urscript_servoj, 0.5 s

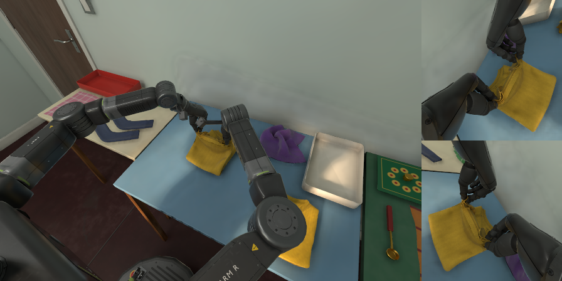R joints 92 24 -82 70 76 -62 15, 644 -76 131, -4 -3 -100, 85 53 -5, 0, tips 16 37 125, 23 51 126, 4 52 127, -13 47 122, -28 49 109. L joints 92 21 -82 68 76 -62 17, 644 56 129, -4 3 -100, -85 53 5, 0, tips 13 -37 125, 19 -51 126, 4 -51 126, -13 -47 122, -27 -49 109. Torso joints 241. Base. Camera 170 -321 725, 55 37 -74, 51 -86 -5
servoj([1.6068, 0.4237, -1.4260, 1.2238, 1.3330, -1.0864, 0.2612]) # right
rq_move(255) # right
set_thumb([0.016, 0.037, 0.125]) # right
set_index([0.023, 0.051, 0.126]) # right
set_middle([0.004, 0.052, 0.127]) # right
set_ring([-0.013, 0.047, 0.122]) # right
set_little([-0.028, 0.049, 0.109]) # right
servoj([1.6138, 0.3726, -1.4395, 1.1955, 1.3233, -1.0901, 0.2894]) # left
rq_move(255) # left
set_thumb([0.013, -0.037, 0.125]) # left
set_index([0.019, -0.051, 0.126]) # left
set_middle([0.004, -0.051, 0.126]) # left
set_ring([-0.013, -0.047, 0.122]) # left
set_little([-0.027, -0.049, 0.109]) # left
set_torso([0.241])
set_base([0.000, 0.000, 0.0000])

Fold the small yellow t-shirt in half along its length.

servoj([1.5524, 0.2837, -1.4194, 0.9096, 1.3661, -1.0208, 0.0730]) # right
set_thumb([0.017, 0.060, 0.116]) # right
set_index([0.020, 0.038, 0.120]) # right
set_middle([0.005, 0.044, 0.123]) # right
set_ring([-0.013, 0.046, 0.122]) # right
set_little([-0.028, 0.050, 0.109]) # right
servoj([1.5554, 0.2223, -1.4208, 0.8598, 1.3608, -1.0253, 0.0797]) # left
set_thumb([0.018, -0.063, 0.116]) # left
set_index([0.019, -0.037, 0.121]) # left
set_middle([0.005, -0.045, 0.123]) # left
set_ring([-0.013, -0.047, 0.121]) # left
set_little([-0.028, -0.049, 0.109]) # left
set_base([0.000, 0.000, -0.0001])
